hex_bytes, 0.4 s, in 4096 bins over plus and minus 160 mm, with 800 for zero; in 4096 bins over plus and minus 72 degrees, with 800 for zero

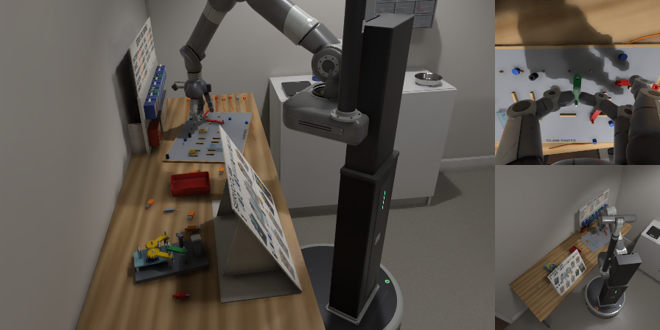R -234 695 1640, 0 100 -1, 17 1 98, 5, tips 0 -17 158, 30 99 175, 0 12 161, -30 105 172. Base. Camera 1611, -2 50 87, 100 4 0

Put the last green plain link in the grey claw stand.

72D3E779E7F57FE748FFF8008008008008008008008008008007C1821800800800
